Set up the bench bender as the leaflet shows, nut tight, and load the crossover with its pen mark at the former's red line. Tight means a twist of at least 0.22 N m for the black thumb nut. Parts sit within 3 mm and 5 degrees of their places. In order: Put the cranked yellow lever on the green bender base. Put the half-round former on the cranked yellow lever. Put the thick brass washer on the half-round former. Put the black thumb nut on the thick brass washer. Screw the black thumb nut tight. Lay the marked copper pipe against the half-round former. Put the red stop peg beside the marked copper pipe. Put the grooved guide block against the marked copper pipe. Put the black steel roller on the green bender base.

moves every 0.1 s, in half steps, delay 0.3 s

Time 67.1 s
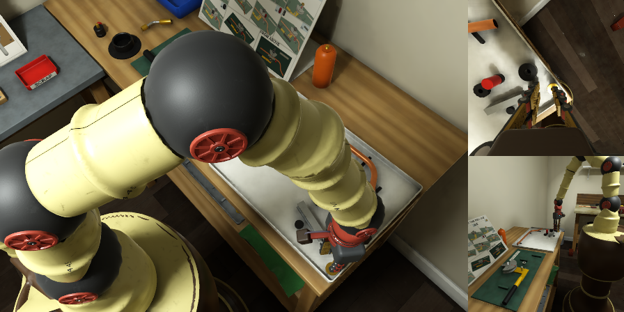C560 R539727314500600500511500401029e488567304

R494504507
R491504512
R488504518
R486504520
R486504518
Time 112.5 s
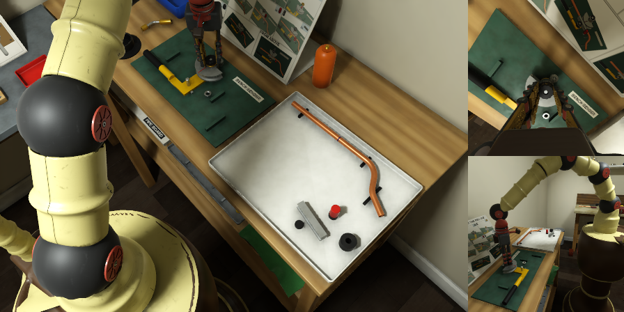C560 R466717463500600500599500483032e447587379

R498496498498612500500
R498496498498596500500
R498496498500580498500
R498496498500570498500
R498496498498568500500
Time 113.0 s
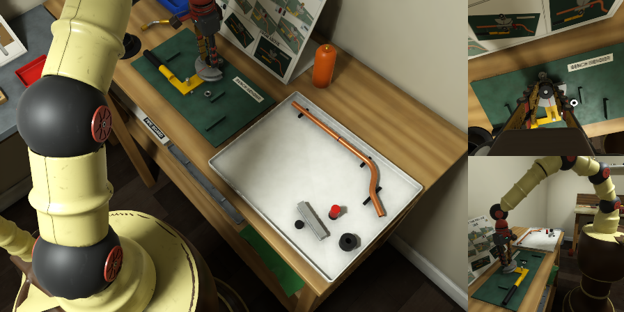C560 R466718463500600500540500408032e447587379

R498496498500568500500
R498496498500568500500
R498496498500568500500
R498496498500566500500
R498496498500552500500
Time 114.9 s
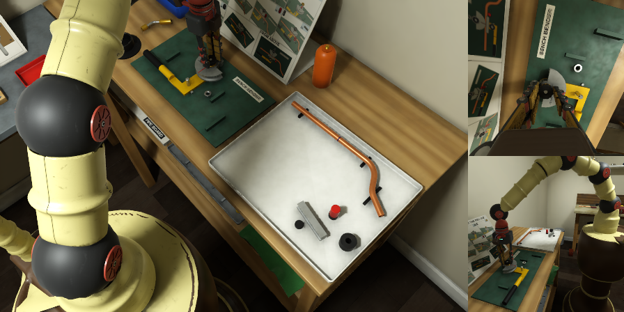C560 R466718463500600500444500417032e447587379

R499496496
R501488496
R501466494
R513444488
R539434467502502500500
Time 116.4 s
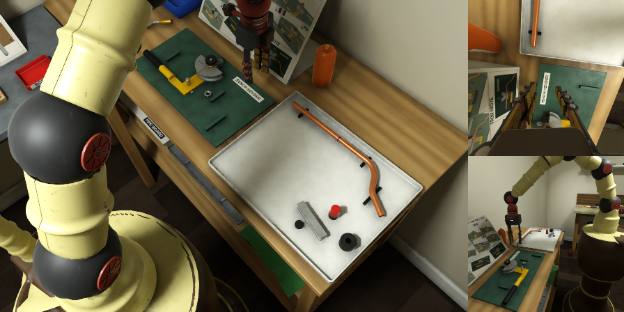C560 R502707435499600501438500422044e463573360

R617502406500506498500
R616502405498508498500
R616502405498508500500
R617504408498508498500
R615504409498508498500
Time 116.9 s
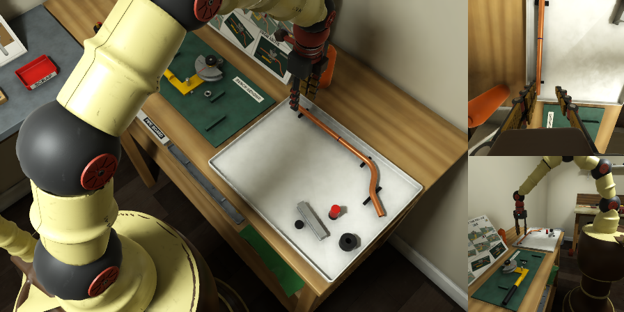C560 R531708412499600501433500426044e477573349

R603512417498508498500
R584522430
R552532456498504498500
R524530481
R505518497
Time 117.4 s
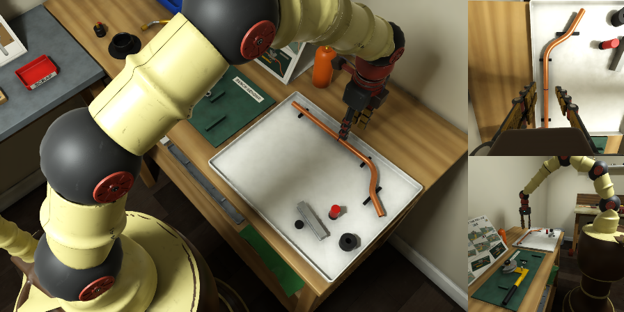C560 R560710389499600501428500431044e492577339

R498502502
hold
hold
hold
hold
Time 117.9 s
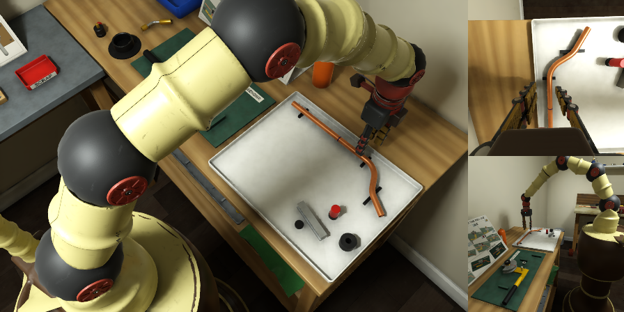C560 R568716383500600500427500432044e498582338

R498498502
R495498503
hold
hold
hold
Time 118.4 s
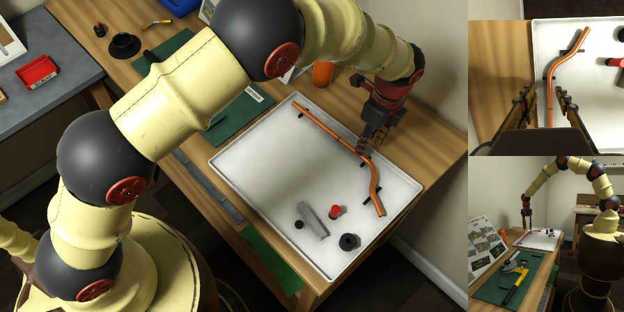C560 R568716383500600500427500432044e498582338

R495506497500500500483
R491516492
R488524489
R491522492502502500500
R491522494
R495522497
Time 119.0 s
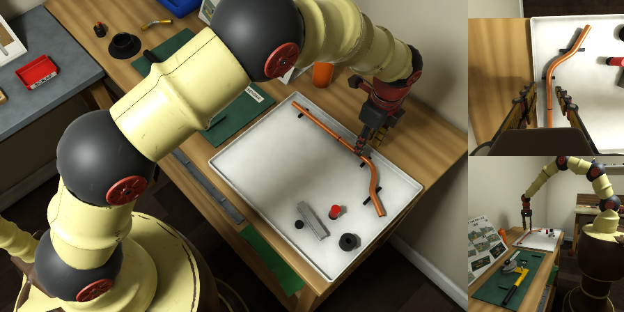C560 R567718383500600500427500432044e498582338

R496520497
R498518500
hold
R496502499
hold
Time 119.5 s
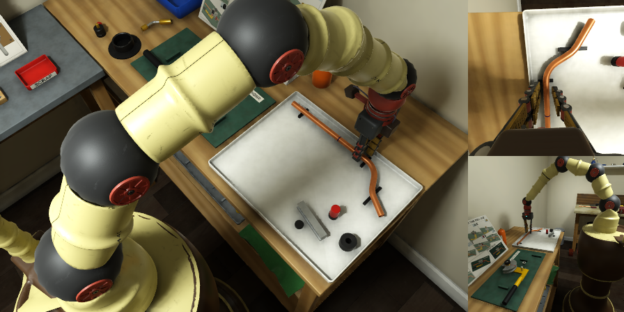C560 R566724382499600501426500433027e500585339

hold
hold
R498496500500500500473
hold
hold
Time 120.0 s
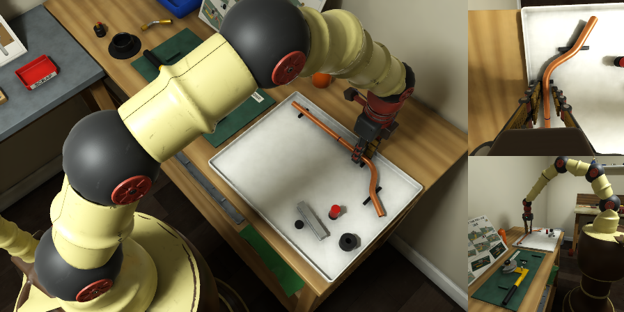C560 R566726382500600501426500433027e500586339

hold
hold
hold
hold
hold
hold
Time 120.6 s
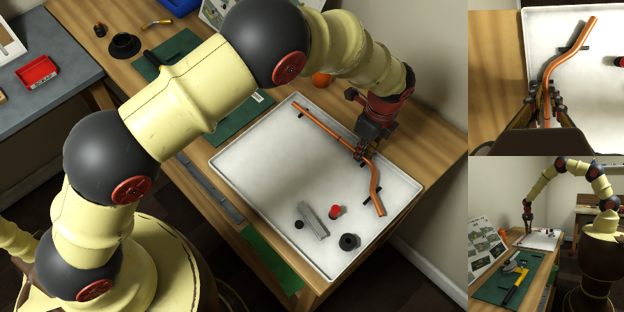C560 R566726382499600501426500433015e500586339

hold
R498484500
R498462500
R491436504
R478418510
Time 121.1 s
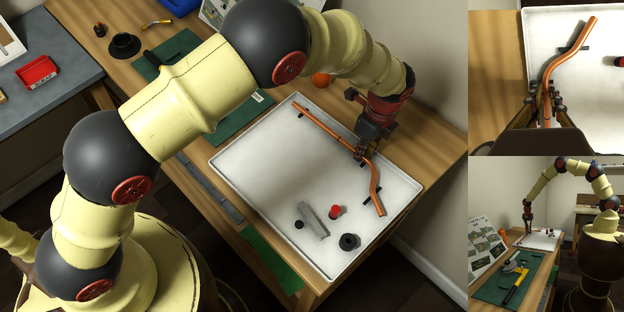C560 R566726382499600500426500433014e500586339

R452424527
R419450547
R389480563
R377492571498500500500
R375494570
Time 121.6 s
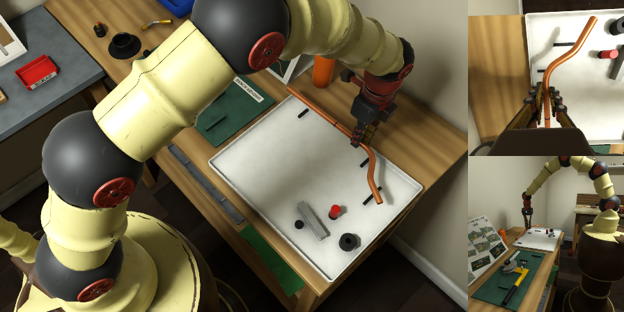C560 R560711385500600501426501433014e493577337

R376496568
R376498568
R377496571
R377498571502502502500
R377496571
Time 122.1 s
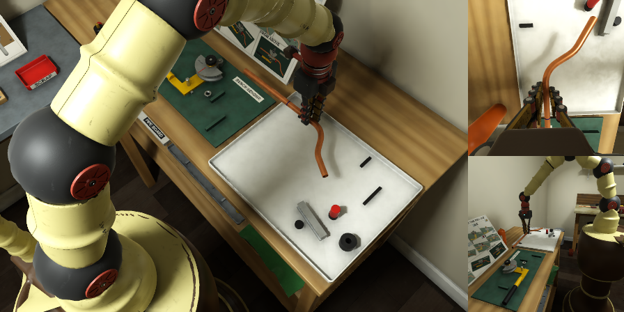C560 R529710403501600500426501433014e477571344

R376498568
R378498569
R378498569
R380498569
R385504564
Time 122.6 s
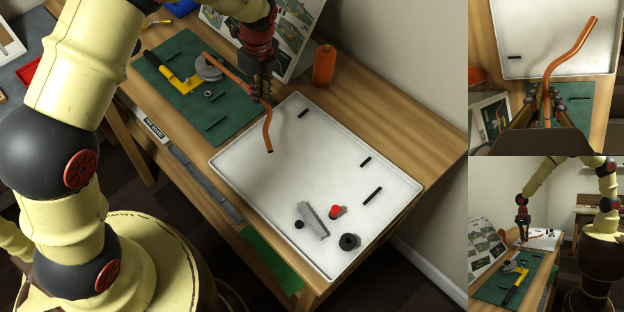C560 R498710421501600500425501434014e462569352

R396516556
R424528541
R459536522502502502500
R488528508
R498514498
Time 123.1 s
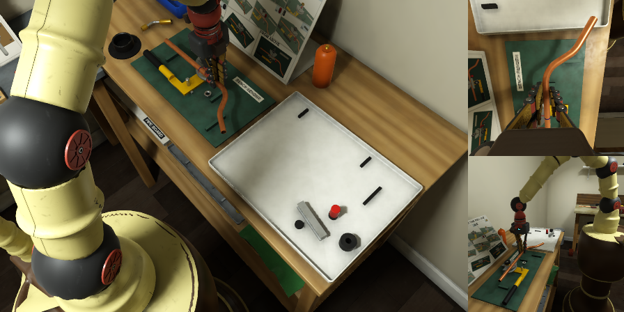C560 R470713437501600500425500434014e449571362

hold
hold
R500496498
hold
hold
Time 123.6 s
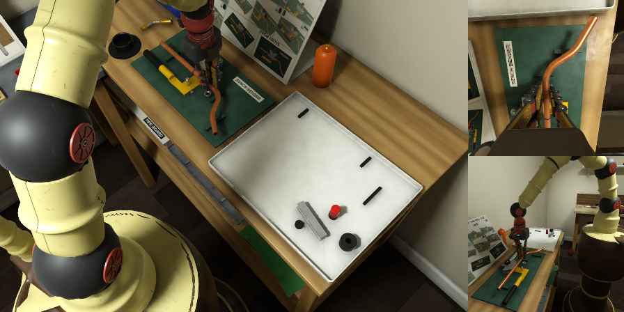C560 R466718439500600500425500434014e447575366

R503496496
R503496495
hold
hold
hold
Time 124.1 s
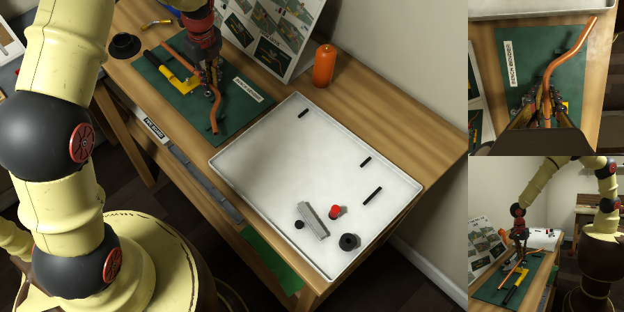C560 R467718439500600500425500434014e447575366

R500496498
R500502498
R500506498
R500508498
R500508498
R500508498
R500508498
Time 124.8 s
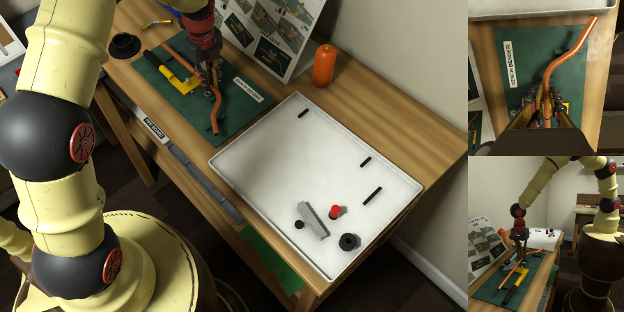C560 R467719439500600500425500434014e447576366

R500506500
R500506498
R504504501
R507500504
R509498506
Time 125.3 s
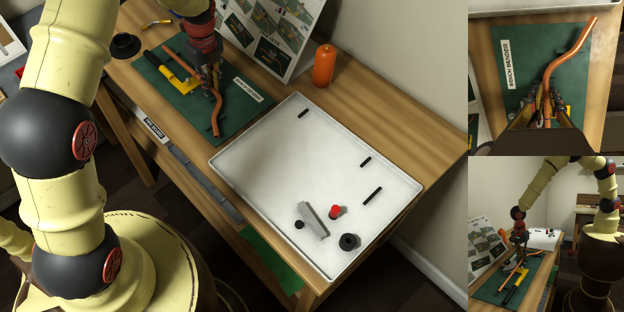C560 R467722440500600500425500434014e448578368

R509498504
hold
hold
hold
R500494498
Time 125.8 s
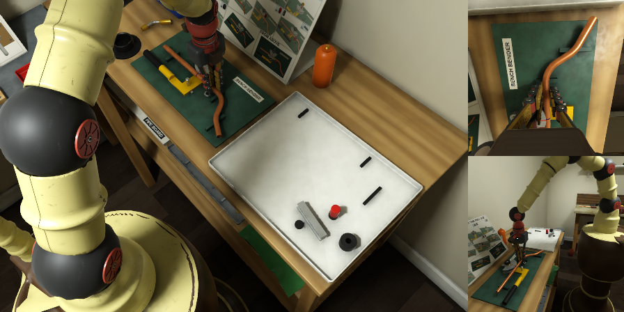C560 R468724441500600500425500434014e449579369

hold
R500492498
R498492498
hold
hold
R501496496
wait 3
R500496498500500500518
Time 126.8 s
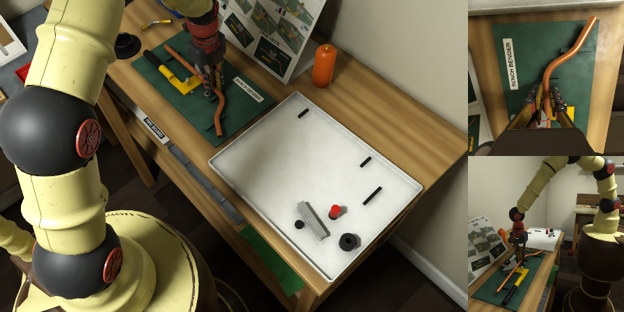C560 R468724441500600500425500434014e449579369

hold
hold
hold
hold
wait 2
R499496496
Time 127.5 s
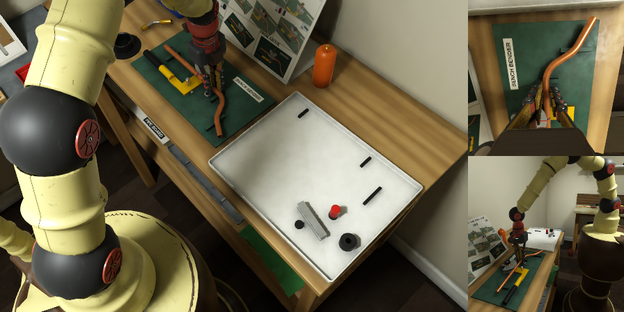C560 R468724441500600501425500434018e449579369

R499494496
R501472496
R504448493
R522430472
R541434439
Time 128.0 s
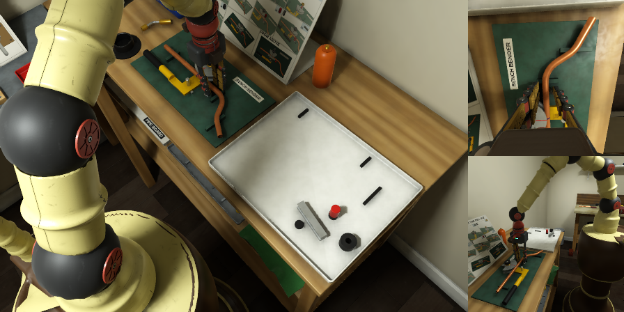C560 R468723441500600500425500434032e449579369

R567452412500502500500
R581476394
R587490385498502502500
R587492383498502500500
R587492383498504500500
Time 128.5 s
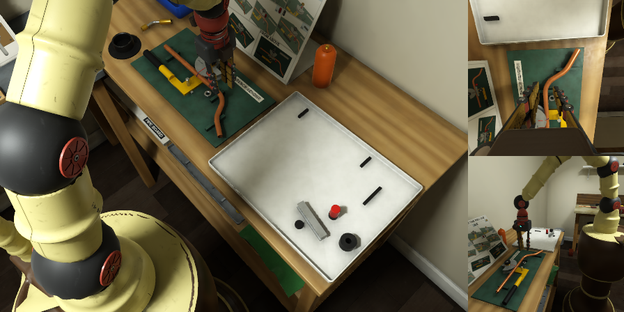C560 R478710428500600501424501435032e451569358

R587492383
R589492384
R590494382498502500500
R590494382
R589492384498502498500
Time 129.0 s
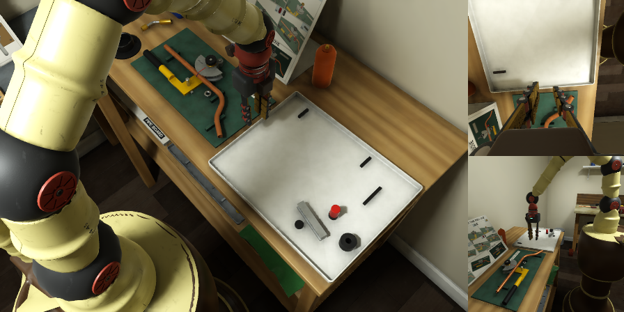C560 R500708400499600501423500436032e460562342

R587492383496502497500
R587492383
R589492384498502500500
R589494384498502500500
R583500393498504498500
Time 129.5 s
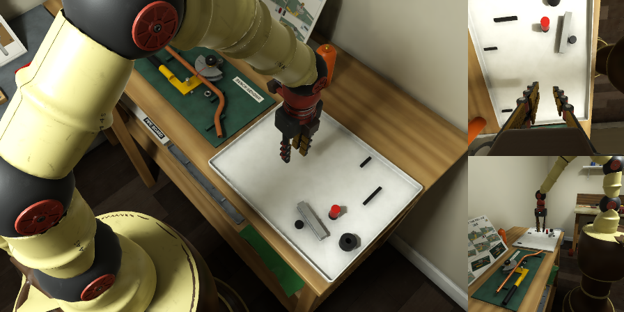C560 R522707371499600501422500438032e468559328

R572510407
R546524436
R523532466
R506522491
hold
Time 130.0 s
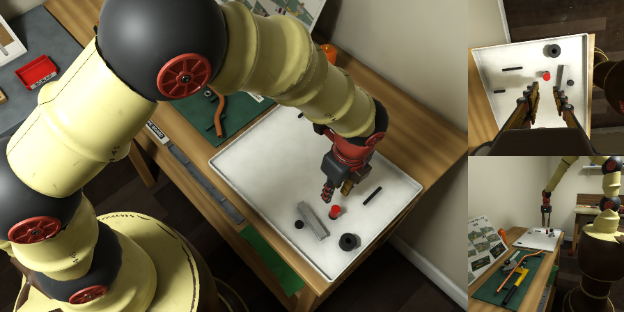C560 R543708345499600501420500439032e478560316

hold
hold
R498498498
hold
hold
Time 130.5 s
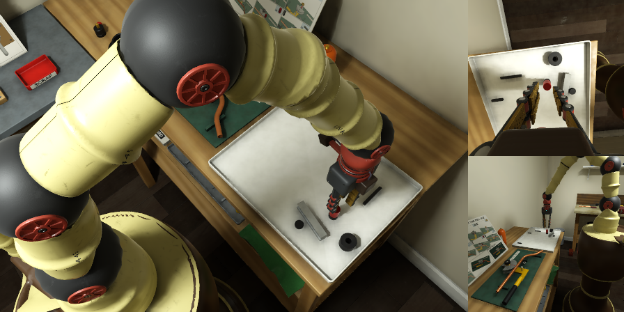C560 R545712343500600500421500439032e482563316

R496500501
hold
hold
R498496500
hold
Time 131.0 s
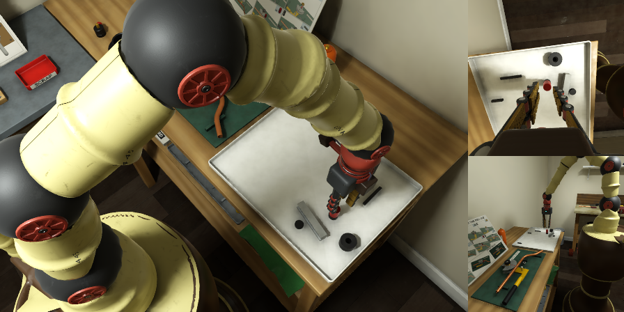C560 R545712342500600500420500439032e482563316

hold
R496510499500500500503
R494522499
R493528496
R495524497
R496520499
R496516499
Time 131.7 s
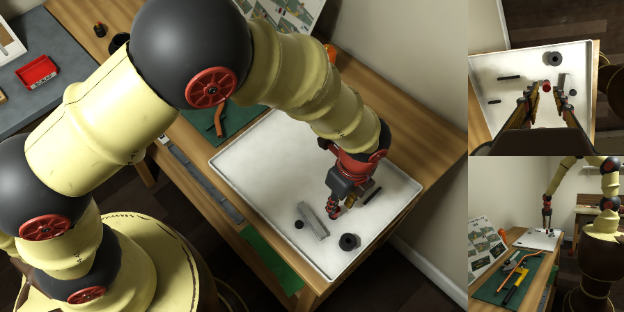C560 R544716342500600500420500439032e483565316

hold
R498500500
hold
hold
hold
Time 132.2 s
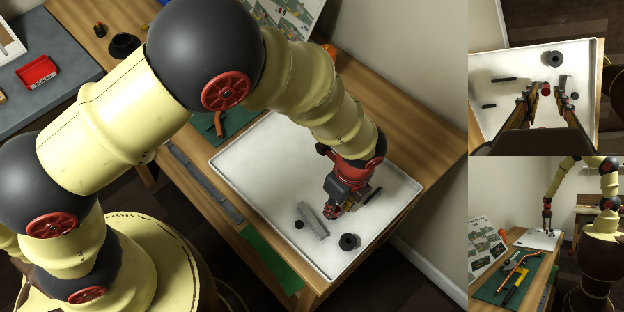C560 R544720342500600500421500439035e486567317

hold
hold
R496494499
hold
hold
hold
R498498500500500500465
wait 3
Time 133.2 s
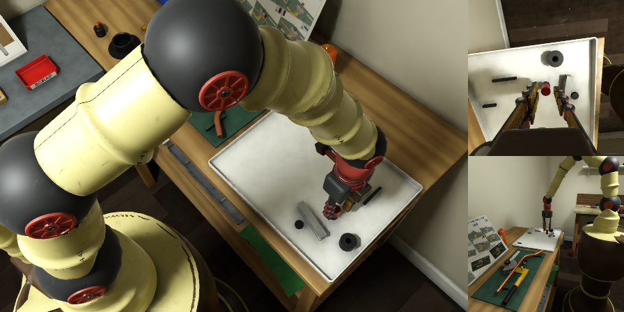C560 R544720342500600500420500439035e486567317

hold
hold
hold
hold
hold
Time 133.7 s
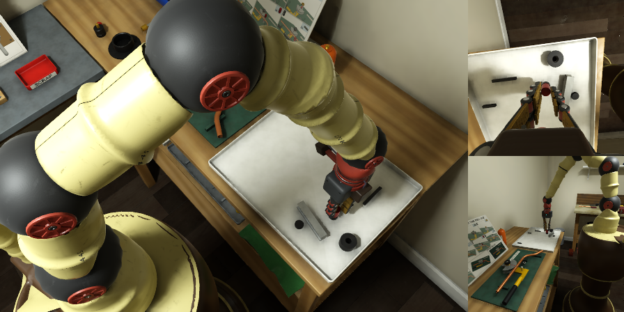C560 R544720342500600500420500439021e486567317

hold
R498492502
R498472500
R498446502
R493422507
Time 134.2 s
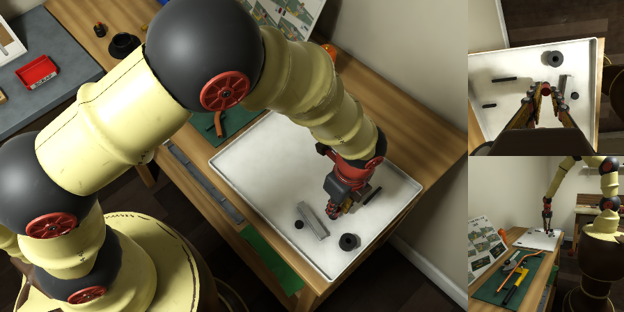C560 R544720342500600500420500439020e486567317

R480416518
R455430548
R430454582500502502500
R411480604
R405490613500502502500
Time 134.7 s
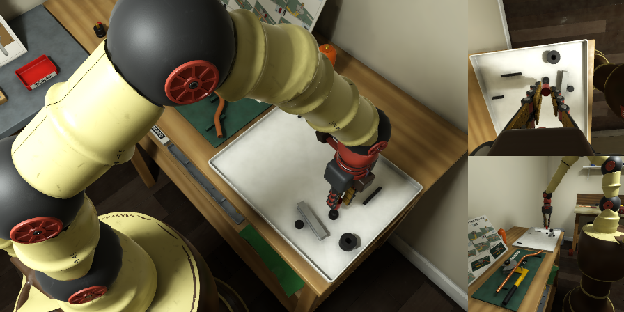C560 R543707344501600501420501439020e478560315

R403496613
R401496612502502500500
R403496613
R403496613502502502500
R403496613502502502500
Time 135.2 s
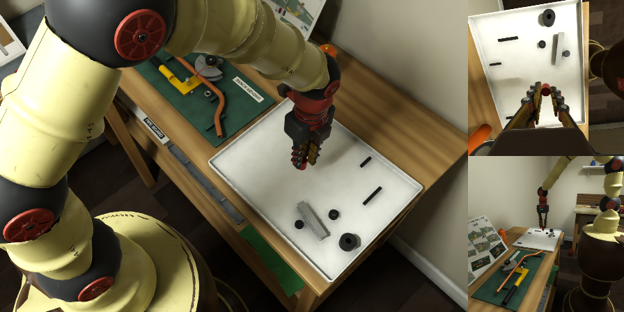C560 R523702368500600499420500441020e466556323

R403496613
R405496613504502501500
R406496611504504503500
R405496613
R405496613502502502500
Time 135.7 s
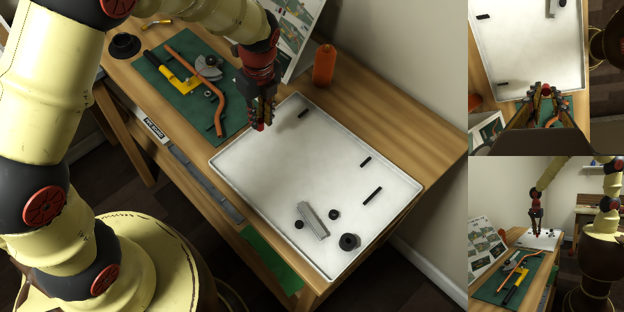C560 R499701397501600499419500442020e457558336

R406500611
R411506604502502500500
R428530583
R449552557
R474560527
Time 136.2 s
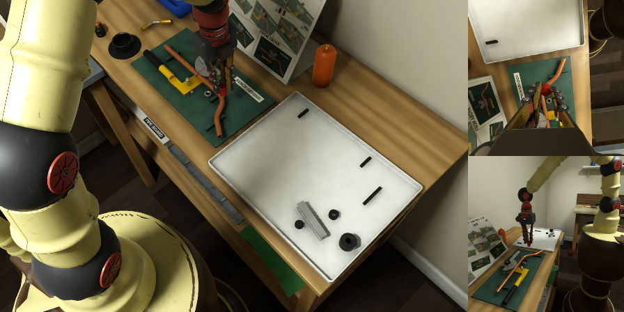C560 R475701426500600499417500444020e448563351

R492548511
R500526500
hold
hold
hold
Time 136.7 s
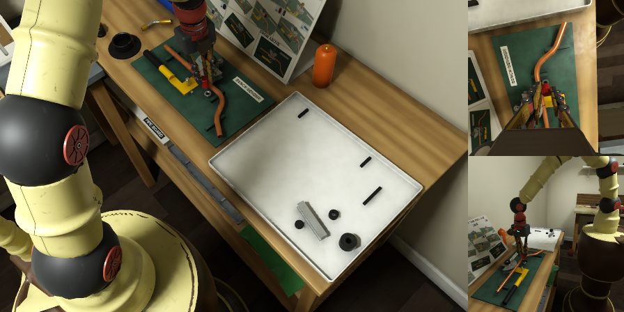C560 R463712439500600499417500444020e445572363

R500498498
hold
hold
R503496495
hold
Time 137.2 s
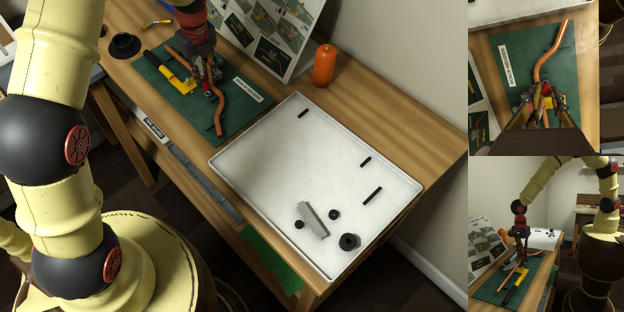C560 R463714439500600500417500444020e445573364

hold
hold
R500498498
R500502498
R501506496
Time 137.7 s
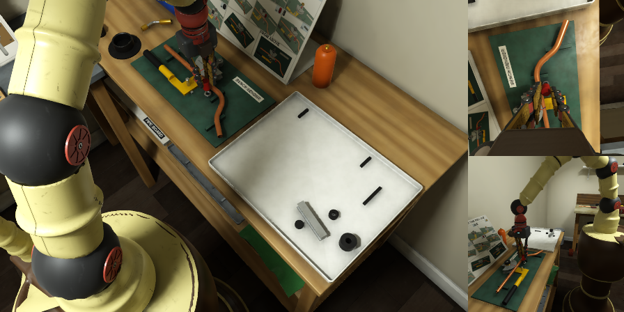C560 R464714439500600500417500444020e445573364

R501508496
R501508496
R500508498
R500508498
R500508498
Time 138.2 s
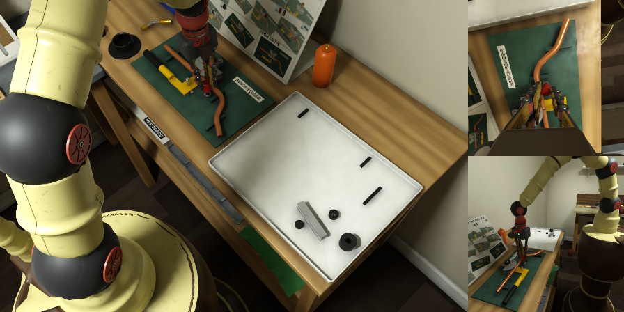C560 R464716439500600500417500444020e445574365

R500508498
R500506498
hold
hold
R500496498
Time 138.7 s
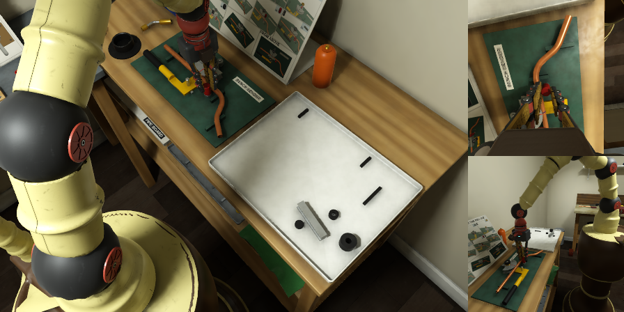C560 R464719439500600500417500444020e446575366

hold
R500496498502502500514
R500496498502502500509
hold
hold
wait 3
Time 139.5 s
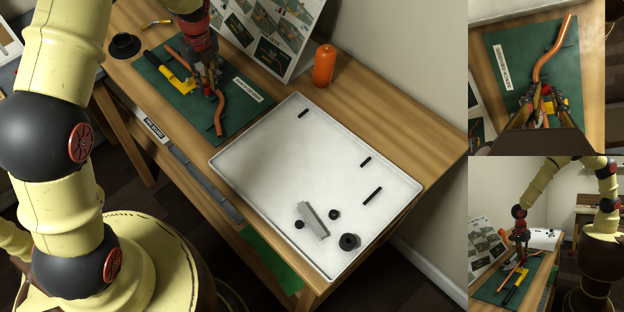C560 R464719439500600500417500445023e446576366

R501480496
R501458494
R515438477
R531434449
R552452419
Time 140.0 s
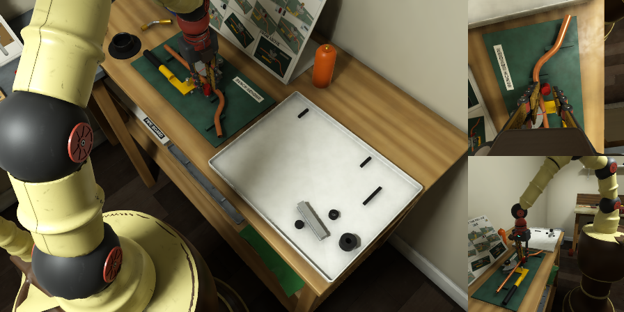C560 R464718439500600500417500445029e446575366

R564478397498502500500
R573498384
R575500383498502500500
R575500383
R576500381498502500500
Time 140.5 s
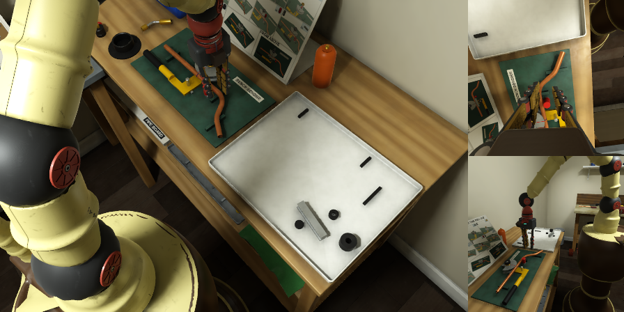C560 R475707422500600501416500445029e448565353

R574502380498502500500
R574502380498504500500
R575500383
R576500381
R576502381498502500500
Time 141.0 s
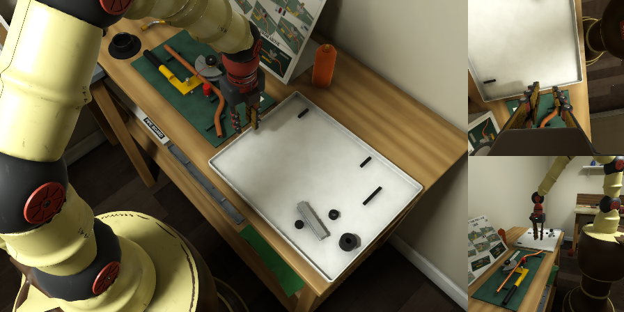C560 R493708393499600501415500447029e456559337

R576502381
R578500381498502498500
R577500383498502498500
R575500383
R575502383496502499500
